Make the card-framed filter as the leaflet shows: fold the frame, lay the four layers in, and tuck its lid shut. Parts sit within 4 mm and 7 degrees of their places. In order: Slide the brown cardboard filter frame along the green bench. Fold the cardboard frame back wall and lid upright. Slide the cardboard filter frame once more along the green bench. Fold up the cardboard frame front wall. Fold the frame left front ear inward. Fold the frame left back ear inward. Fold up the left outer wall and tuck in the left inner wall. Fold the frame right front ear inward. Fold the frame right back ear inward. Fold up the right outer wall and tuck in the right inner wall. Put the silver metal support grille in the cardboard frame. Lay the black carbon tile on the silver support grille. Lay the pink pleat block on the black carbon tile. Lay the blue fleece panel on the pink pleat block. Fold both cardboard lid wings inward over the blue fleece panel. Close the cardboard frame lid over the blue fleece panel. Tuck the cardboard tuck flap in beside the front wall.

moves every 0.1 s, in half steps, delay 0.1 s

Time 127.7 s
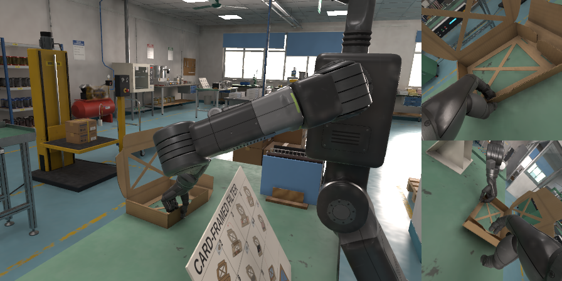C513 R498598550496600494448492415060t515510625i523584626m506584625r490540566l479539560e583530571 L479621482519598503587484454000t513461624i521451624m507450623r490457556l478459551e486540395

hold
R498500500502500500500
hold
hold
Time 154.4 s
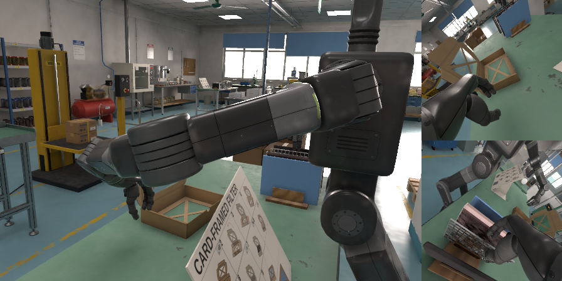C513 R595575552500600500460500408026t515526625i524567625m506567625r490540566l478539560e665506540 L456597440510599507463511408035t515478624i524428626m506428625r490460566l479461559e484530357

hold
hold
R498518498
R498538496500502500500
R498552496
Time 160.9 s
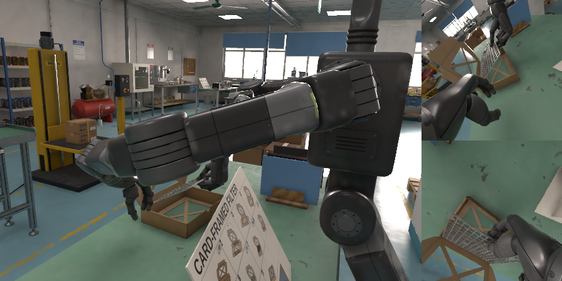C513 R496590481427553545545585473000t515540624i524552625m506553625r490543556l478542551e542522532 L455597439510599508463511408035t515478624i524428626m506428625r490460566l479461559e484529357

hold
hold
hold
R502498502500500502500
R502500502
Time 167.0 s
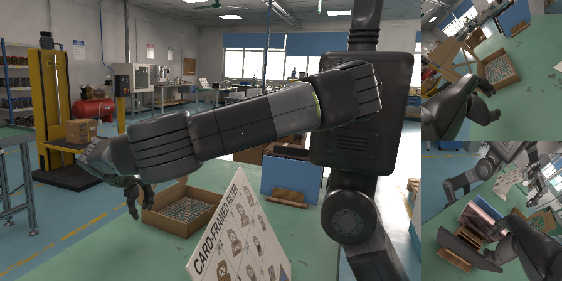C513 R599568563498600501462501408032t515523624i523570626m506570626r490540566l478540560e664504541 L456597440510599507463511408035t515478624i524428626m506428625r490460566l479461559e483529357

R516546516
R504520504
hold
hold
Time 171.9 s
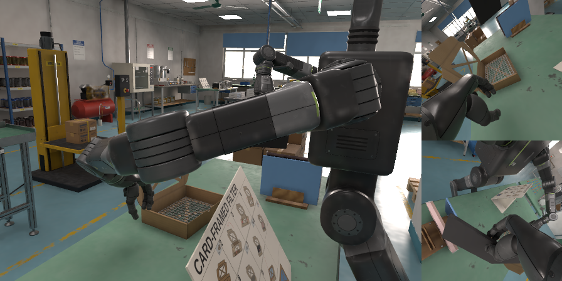C513 R551539531495598519506519402004t515535624i525553626m506554625r490542556l478542551e619508563 L455597440510599507463511408035t515478624i524428626m506428625r490460566l479461559e483529357

R432506406510470502500e372500508
R434508406510468502500e372500500
R436508410512470502500e368498488
R436508412512470502500e368496478
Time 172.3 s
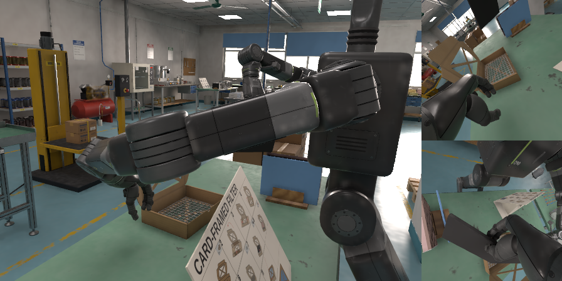C513 R539541516490597524524526406004t515535624i525553626m506554625r490542556l478542551e601508564 L455597440510599507463511408035t515478624i524428626m506428625r490460566l479461559e483529357

R436510412512470502500e370494468
R438516416514470504500
R442522424516472506500
R446532432516472510500
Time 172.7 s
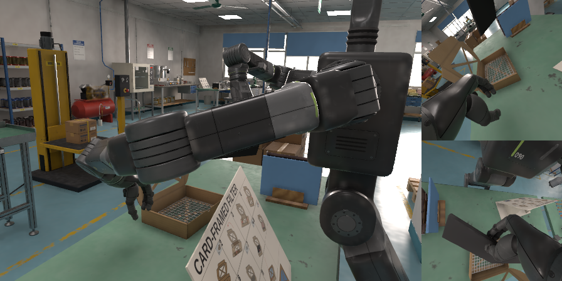C513 R526544500484594530541534416004t515535624i525553626m506554625r490542556l478542551e575507558 L455597439510599507463511408035t515478624i524428626m506428625r490460566l479461559e483528357

R452540440518472512500
R456550448520474516500
R458556454520474520500t506536481i494479489r500501499
R460566462522476522500
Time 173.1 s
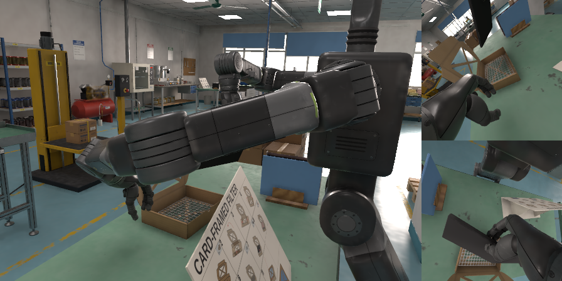C513 R515554488468586539553550431004t515535624i524553626m506554625r490542556l478542551e556509547 L455597439510599508463511408035t515478624i524428626m506428625r490460566l479461559e483528357

R464574472524476524500e460520466
R466584478524476526500e466524468
R464586484524476526500
R464592488524476526500
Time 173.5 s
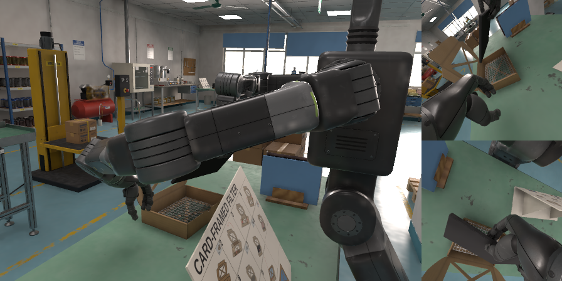C513 R507567483451575544553566447004t515535624i523554626m506554625r490543556l478542551e550512542 L455597439510599508463511408035t515478624i524428626m506428625r490460566l479461559e483528357

R462592492524476528500
R462596496524476528500
R464590498524478526500
R478560500516484516500
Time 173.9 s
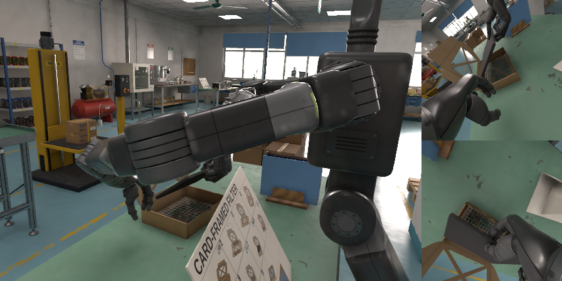C513 R498585482432557546547582467004t515535624i523554626m506554625r490543556l478542551e545521535 L455597439510599508463511408035t515478624i524428626m506428625r490460566l479461559e483528357

R492526500
hold
hold
hold
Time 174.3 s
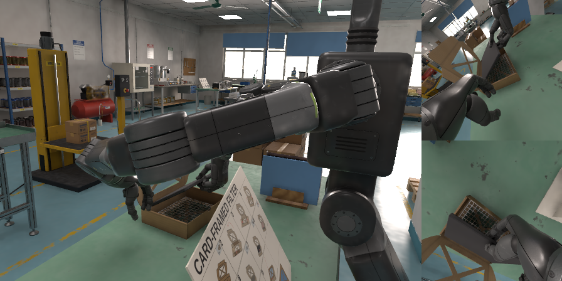C513 R496590481427552545544586473004t515535624i523554626m506554625r490543556l478542551e543525532 L455597439510599508463511408035t515478624i524428626m506428625r490460566l479461559e483528357

R504496502500500502500
hold
hold
R502498502
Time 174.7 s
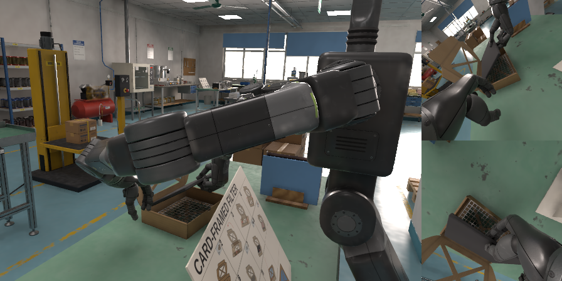C513 R496590481427551545544586473004t515535624i523554626m506554625r490543556l478542551e543525533 L455597439510599508463511408035t515478624i524428626m506428625r490460566l479461559e483528357

hold
hold
R506498504
hold
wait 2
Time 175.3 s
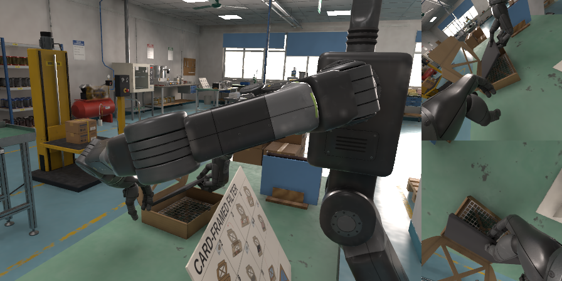C513 R496590482427551545544586473004t515535624i523554626m506554625r490543556l478542551e544525533 L455597439510599508463511408035t515478624i524428626m506428625r490460566l479461559e483528357

R500522502502502502500
R496542502504504504500
R496554502504504504500
R494546502
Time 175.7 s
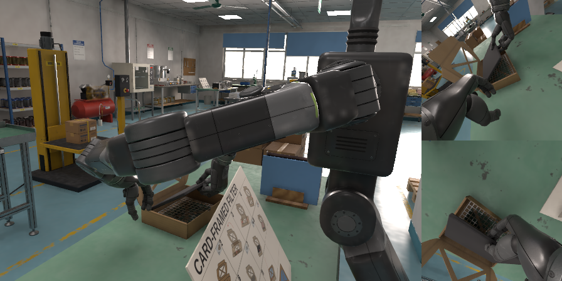C513 R495597482427549548542587474004t515535624i523554626m506554625r490543556l478542551e543529531 L455597439510599508463511408035t515478624i524428626m506428625r490460566l479461559e483528357

R496540502502500502500
R498532504t504528488i496483492m499487492
R500520504t501510497i499494498m500495498
Rt500499500i501500500m501501500
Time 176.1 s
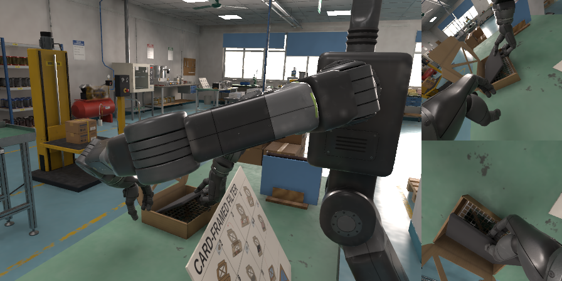C513 R494604483427549548542587475005t514534624i522554626m503554624r490543556l478542551e543532530 L455597439510599508463511408035t515478624i524428626m506428625r490460566l479461559e483528357

R502500500t501499500i501501500m502502500
Rt501499500i500502500m501502500
Rt500499500i500502500m500502500
Rt500496499i500507499m500506500r500499501l500499501
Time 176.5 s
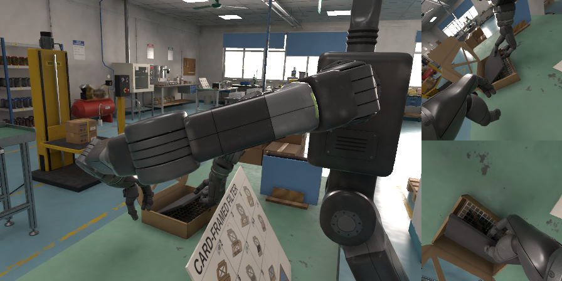C513 R494604483427549548542587475009t515532624i523556626m506557625r490543556l478542551e543533529 L455597439510599508463511408035t515478624i524428626m506428625r490460566l479461559e483528357

Rt500493500i500512499m500510500r500499502
Rt500496500i500512499m501508500r500500505l500499504
Ri500506499m501505500r500499504
R504496500498500500500i500500501r500498507l501499506
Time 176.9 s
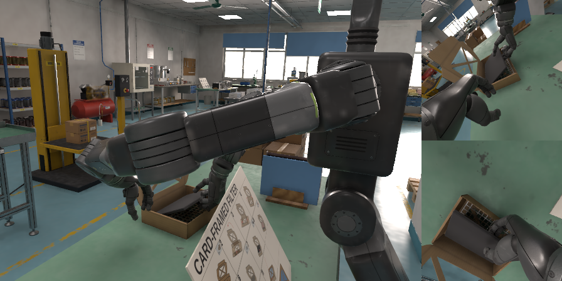C513 R494604483427549548542587475026t515527624i523569625m506568625r490542560l478540554e543533529 L455597439510599508463511408035t515478624i524428626m506428625r490460566l479461559e483528357

R512492496496500494500i500497501r500499505
R520486490492500488500r500499504l501499504
R526482486490500486500r500500502
R528482486490500486500m500499500
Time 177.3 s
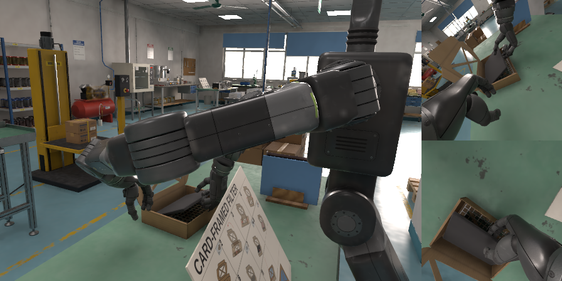C513 R497602481430555546547584471025t515527624i524567626m506568625r490540565l479539559e544532531 L455597439510599508463511408035t515478624i524428626m506428625r490460566l479461559e483528357

R530480484490500484500i500499499
R534476482490502484500t500497500i500502499m500502500
R540468484488506482500t500491500i500509500m500508500
R546460494486512482500t500491500i500510500m500509500
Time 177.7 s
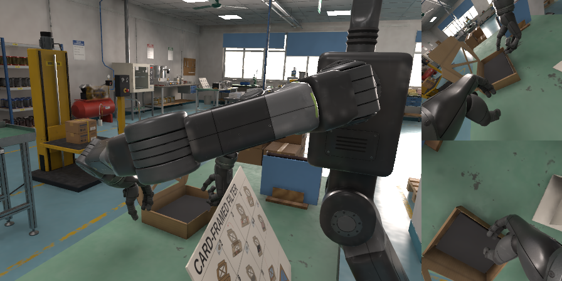C513 R504599477437565542555576465031t515524624i524570625m506570625r490540566l479539559e544530532 L455597439510599508463511408035t515478624i524428626m506428625r490460566l479461559e483528357

R550448508482518482500m500506500
R552442520480526480500t500497500e532472546
R554440528478530480500
R552440530478532480500
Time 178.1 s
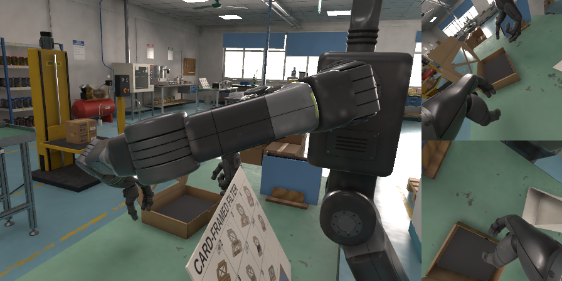C513 R514588480453578541557563447044t515518624i524577625m506576625r490540566l479539559e550525540 L455597439510599508463511408035t515478624i524428626m506428625r490460566l479461559e483528357

R554444534478532482500
R556446538480534484500
R562452542480534486500
R566458546480534488500
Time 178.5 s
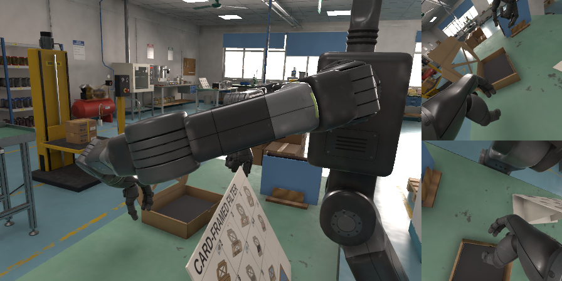C513 R524580486469587538551549430044t515517624i524577625m506576625r490540566l479539559e559523548 L455597439510599508463511408035t515478624i524428626m506428625r490460566l479461559e483528357

R570464552480536490500
R572472558480536492500
R576476562480538494500
R580480566482538496500
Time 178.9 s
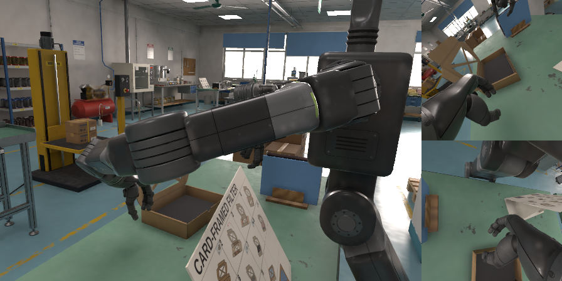C513 R539573497484594530532534412044t515517624i524577625m506576625r490540566l479539559e585520561 L455597439510599508463511408035t515478624i524428626m506428625r490460566l479461559e483528357

R582484566484538498500
R582486566484538498500
R582486568482540498500
R582484568482540498500
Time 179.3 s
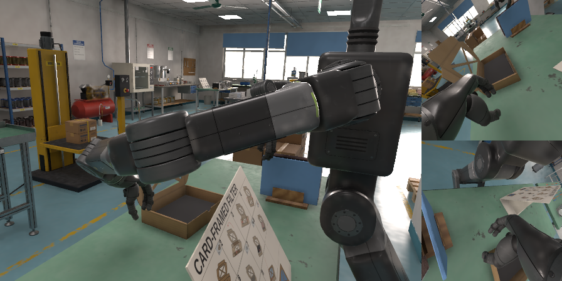C513 R555570510492597522508523403044t515517624i524577625m506576625r490540566l479539559e618514563 L455597440510599508463511408035t515478624i524428626m506428625r490460566l479461559e483529357

R582484568482540498500
R582484568484538498500
R582486568484538498500e634460434
R582486566484538498500e616464426
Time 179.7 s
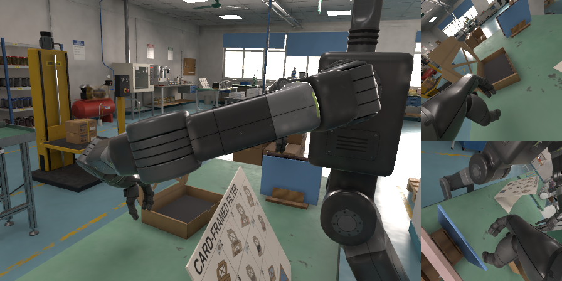C513 R571568523497599512483511402044t515517624i524577625m506576625r490540566l479539559e647505553 L455597440510599508463511408035t515478624i524428626m506428625r490460566l479461559e483528357

R580490564482538498500e600470426
R576500560484536498500
R556528546488528498500
R536554530494516498500
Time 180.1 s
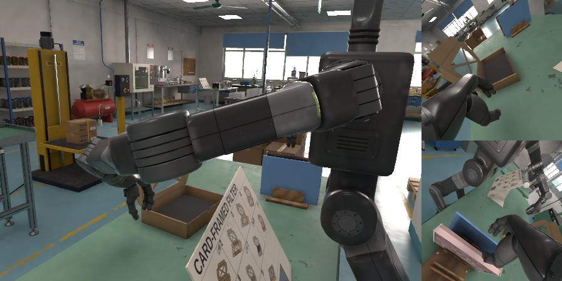C513 R585568535499600501460501408044t515517624i524577625m506576625r490540566l479539559e664500541 L456597439510599508463511408035t515478624i524428626m506428625r490460566l479461559e483528357

R516548514498508498500
hold
R498502498
hold
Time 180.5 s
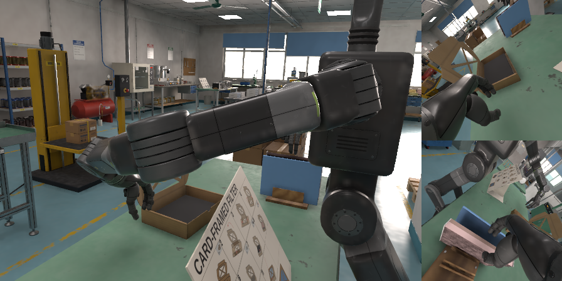C513 R588575537500600500457500410044t515517624i524577625m506576625r490540566l479539559e663500541 L455597440510599507463511408035t515478624i524428626m506428625r490460566l479461559e483528357

R500498498
hold
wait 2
R498498498
R496498496
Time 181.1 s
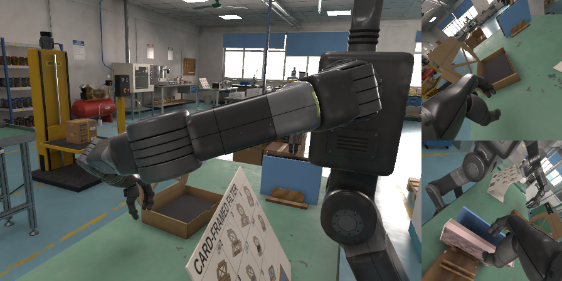C513 R588575537500600500457500410044t515517624i524577625m506576625r490540566l479539559e663500541 L455597440510599507463511408035t515478624i524428626m506428625r490460566l479461559e483528357

hold
R496498496
hold
hold
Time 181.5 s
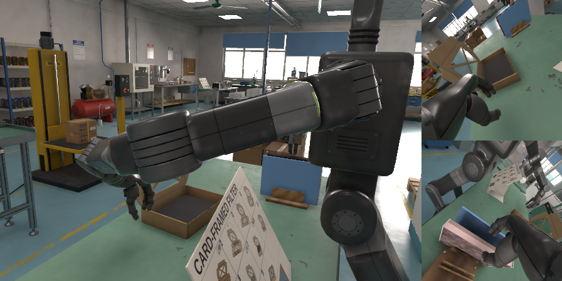C513 R587575536500600501457500410044t515517624i524577625m506576625r490540566l479539559e663500541 L455597440510599507463511408035t515478624i524428626m506428625r490460566l479461559e483528357

R500498498
R502506498
R502524500498498500500
R502542504
R502550504498496500500
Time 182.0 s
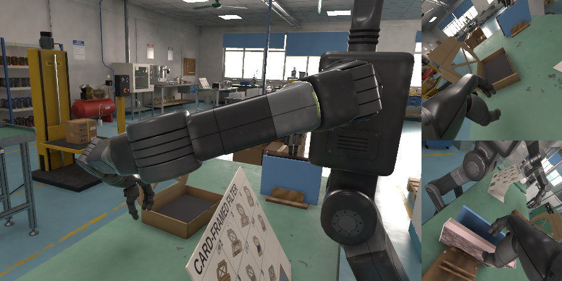C513 R587578536500600500458500409044t515517624i524577625m506576625r490540566l479539559e663500541 L456597439510599508463511408035t515478624i524428626m506428625r490460566l479461559e483528357

R504544504
R502526502
hold
hold
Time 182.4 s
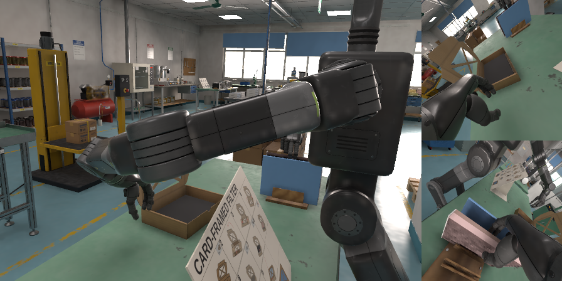C513 R588585537500600499459499409044t515517624i524577625m506576625r490540566l479539559e660501544 L455597440510599507463511408035t515478624i524428626m506428625r490460566l479461559e483528357

Rt500505500i500496500m500496500
R500498498t500506500m500495500
Ri500496500m500495500
Rt500504500i500496500m500495500
Rt500504500i500496500m500495500
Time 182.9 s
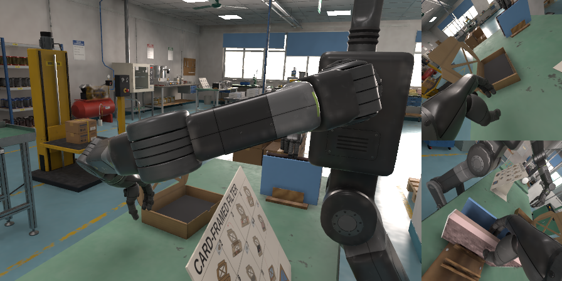C513 R588585537500600499459499409035t515522624i523573625m506572625r490540566l479539559e660501544 L455597440510599507463511408035t515478624i524428626m506428625r490460566l479461559e483528357

Ri500496500m500495500
Rt500504500i500496500m500495500
Rt500504500i500496500m500495500
Rt500504500i500496500m500495500
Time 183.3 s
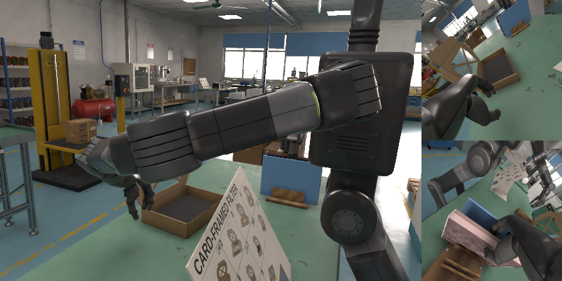C513 R588585537500600499459499409024t515527624i523567625m506565625r490540566l479539559e660501544 L455597440510599507463511408035t515478624i524428626m506428625r490460566l479461559e483528357

Rt500504500i500496500m500495500
Rt500499500i500496500m500500499
Ri500496500m500501499
Rt500502499i500501500m500499499
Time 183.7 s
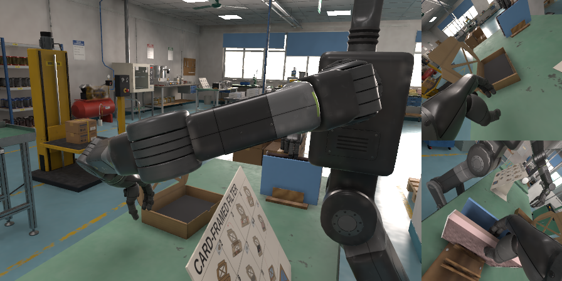C513 R588585537500600499459499409020t515528625i524563625m507562626r490540566l479539559e660501544 L455597440510599507463511408035t515478624i524428626m506428625r490460566l479461559e483528357

Rt501516496i499496499m499493498r500500499l500500499
Rt503530490i498489496m499486495r500500497l500500498
Rt505539482i497481493m499480491l501500497
R498486498i497481492m499480490r500500497
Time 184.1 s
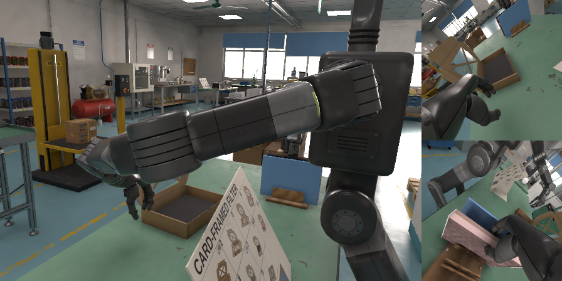C513 R588585537500600499459499409016t515531624i523563625m506562625r490540564l479539558e660501544 L455597440510599507463511408035t515478624i524428626m506428625r490460566l479461559e483528357

R498456498m498480490r500500497l501501497
R496426500
R492410502r500500497l500500498e522500480
R484404506r500501497l500500498
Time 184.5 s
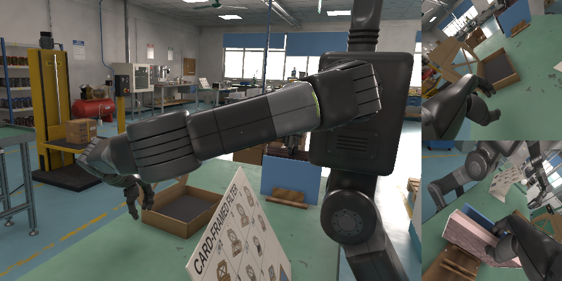C513 R587576537500600499459499409016t514531624i522562625m503562625r490540561l479540555e662500542 L455597440510599507463511408035t515478624i524428626m506428625r490460566l479461559e483528357

R472398512
R462398516
R454398518t502536482i499480492r500501498l500501498
R450402516500498500500
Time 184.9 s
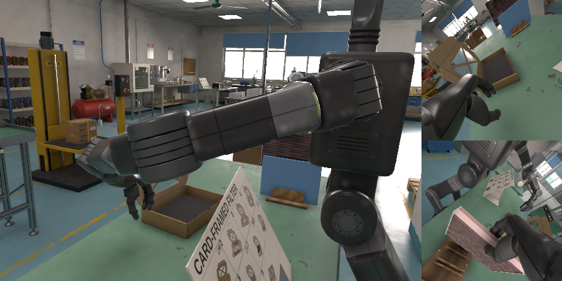C513 R582557540500600500459499409015t516531624i521563625m503560625r490541558l479540553e662501542 L456597439510599507463511408035t515478624i524428626m506428625r490460566l479461559e483528357

R446410506502494500500
R444422494504490500500t502536483r499501499l500501499
R440440478508484500500
R436458462510478500500
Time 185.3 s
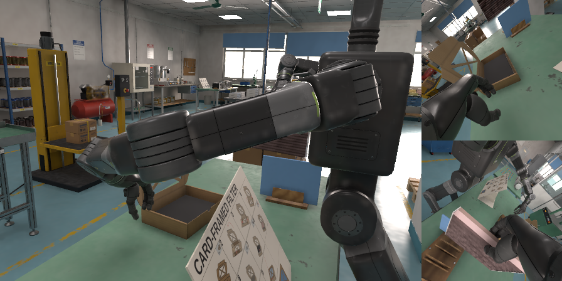C513 R570539540499600502465502406015t516531624i521563625m503560625r490542556l478541551e649504552 L455597440510599507463511408035t515478624i524428626m506428625r490460566l479461559e483528357

R432476446512472500500
R428490434512468502500
R428500426514466502500t501536483m502481490r500501500
R428504424514464502500
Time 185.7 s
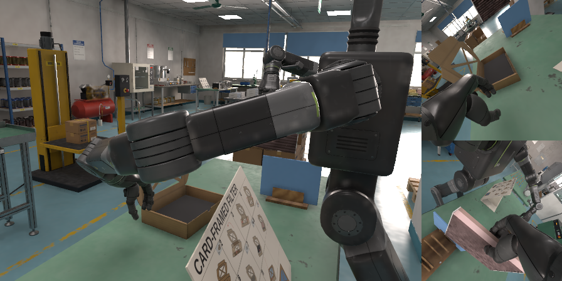C513 R558537531498600509482508402015t515531624i521563625m503560625r490542556l478542551e635507559 L455597440510599507463511408035t515478624i524428626m506428625r490460566l479461559e483528357

R430506422516462502500e366512526
R432508422514462502500e368506516
R434510422514462502500
R436510422514462502500t500536483
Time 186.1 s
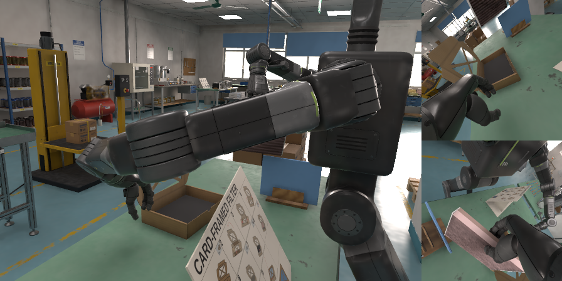C513 R543539515494598519509519402015t515531624i521563625m503561625r490543556l478542551e603510564 L455597440510599507463511408035t515478624i524428626m506428625r490460566l479461559e483529357

R436508424516462502500
R438510428516464504500
R440514430516464504500
R444520434516464506500e394496460
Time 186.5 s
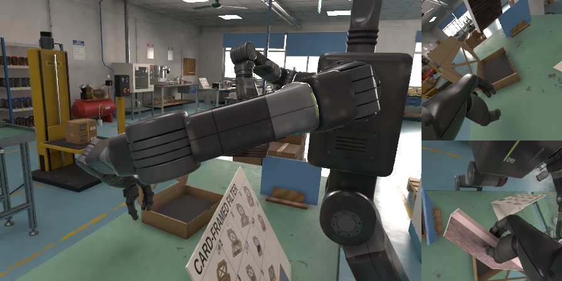C513 R531541503487596526530528409015t514531624i521562625m503561625r490543556l478542551e583510561 L455597439510599507463511408035t515478624i524428626m506428625r490460566l479461559e483529357

R448526440518466508500
R452532446520468510500
R456540452520470514500
R460548458520472516500
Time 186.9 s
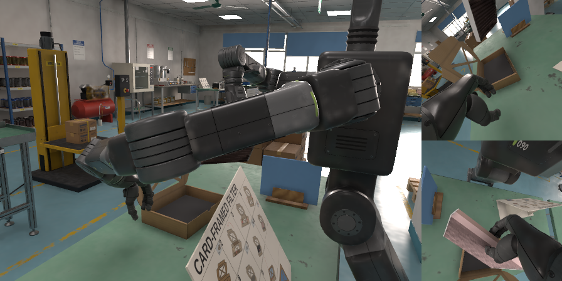C513 R519547490474590535549543424015t513531624i521562625m503561625r490543556l478542551e560510550 L455597439510599508463511408035t515478624i524428626m506428625r490460566l479461559e483528357

R462556464522476520500
R466562468522478522500
R468568474524478524500
R470576480524478526500t501536483m502479489
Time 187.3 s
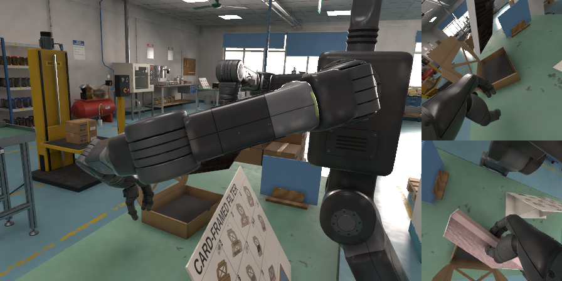C513 R511559484457580542553560440015t513531624i521562625m503561625r490543556l478542551e551514543 L455597439510599508463511408035t515478624i524428626m506428625r490460566l479461559e483528357

R470580484524478526500
R470582486522478526500e478528474
R468586490524478526500
R466588494524478526500
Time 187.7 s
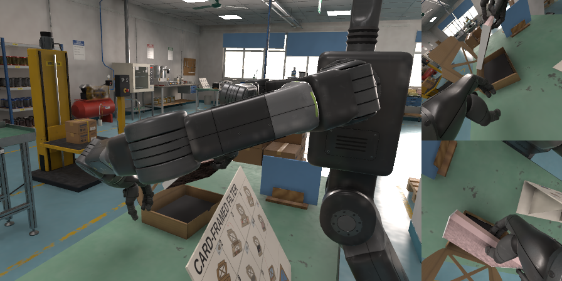C513 R504573482440566546549575456015t512531624i521562625m503561625r490543556l478542551e548519539 L455597439510599508463511408035t515478624i524428626m506428625r490460566l479461559e483528357

R464588496524480526500
R468578498520482522500
R484546500512488514500
R496514502
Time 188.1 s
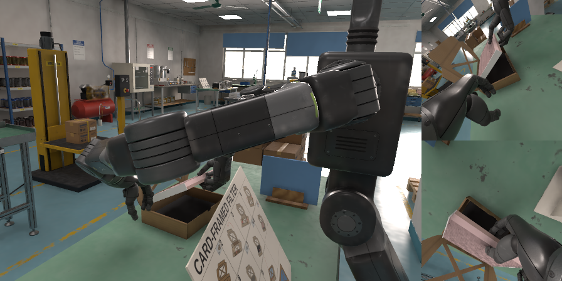C513 R497589481425548546541588475015t512531624i521561625m503561625r490543556l478542551e544527532 L455597439510599508463511408035t515478624i524428626m506428625r490460566l479461559e483528357

hold
hold
hold
hold
hold
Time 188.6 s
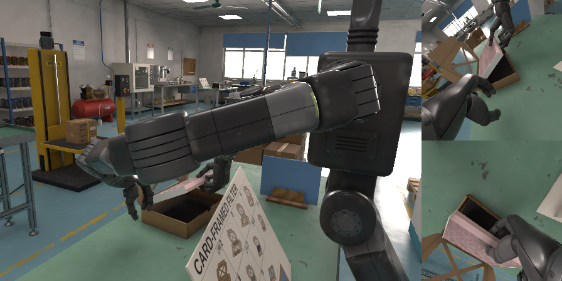C513 R496589481424547545540588475015t512531624i521561625m503561625r490543556l478542551e544527532 L455597439510599508463511408035t515478624i524428626m506428625r490460566l479461559e483528357

hold
R506498504
hold
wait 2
R502502502
